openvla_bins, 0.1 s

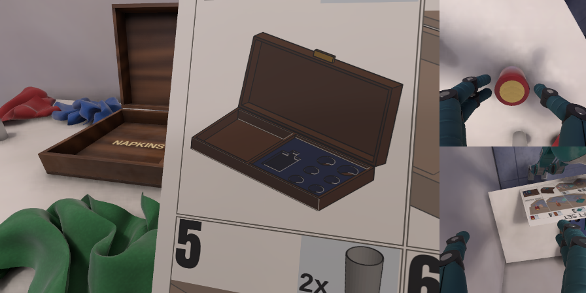R 436 -231 -142, 0 88 48, -95 -14 26, 126, tips 0 -75 146, 12 74 147, -12 74 147. L -592 -3 336, 0 88 48, -57 -39 72, 63, tips 0 41 145, 12 -40 146, -12 -39 147. Base. Head 17 29. Camera 204, 0 -88 -48

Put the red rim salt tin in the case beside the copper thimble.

128 128 128 128 128 128 255 128 128 128 128 128 128 128 128 128 128 128 128 128 128 128 106 128 121 128 128 135 128 128 135 128 128 128 128 128 128
